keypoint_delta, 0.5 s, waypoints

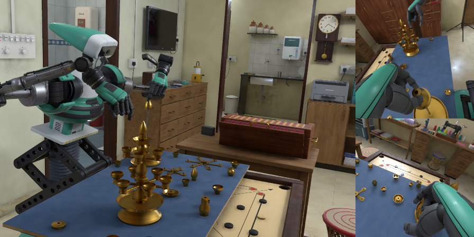R -185 247 1232, 13 93 34, 94 0 -35, 29, tips 15 17 124, 15 77 125, 7 44 74, -10 40 66, -22 39 59. L -121 238 1633, -35 93 -6, -15 1 99, 5, tips 17 -33 124, 17 -63 126, 6 -45 63, -10 -43 56, -22 -42 50. Base. Camera 581, 1 20 98, 100 -6 0

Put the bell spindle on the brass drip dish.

R500500500t500500500i500501500m500500500r500500500l501500500 L500529500500500493499500504t503479492i502521491m500500500r500500500l500500500 B500500500
